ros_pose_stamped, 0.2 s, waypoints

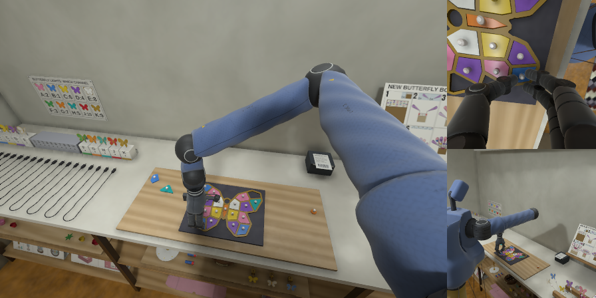R 616 -73 48, 1 0 -100, -91 40 -1, 10, tips 0 -18 176, 15 16 178, -15 13 177. Head -17 38. Camera 140 -30 787, 75 -23 -62, -29 -96 0
pose: {position: {x: 0.6161, y: -0.0725, z: 0.0481}, orientation: {x: -0.546, y: 0.838, z: -0.002, w: 0.003}}
gripper: {position: 0.0100}
thumb: {thumb_x: 0.0000, thumb_y: -0.0180, thumb_z: 0.1762}
index: {index_x: 0.0152, index_y: 0.0158, index_z: 0.1778}
middle: {middle_x: -0.0152, middle_y: 0.0131, middle_z: 0.1769}
head: {pan: -0.298, tilt: 0.668}

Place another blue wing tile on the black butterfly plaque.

pose: {position: {x: 0.6166, y: -0.0721, z: 0.0566}, orientation: {x: -0.546, y: 0.838, z: -0.001, w: 0.003}}
gripper: {position: 0.0114}
thumb: {thumb_x: 0.0000, thumb_y: -0.0184, thumb_z: 0.1762}
index: {index_x: 0.0152, index_y: 0.0165, index_z: 0.1783}
middle: {middle_x: -0.0152, middle_y: 0.0143, middle_z: 0.1769}
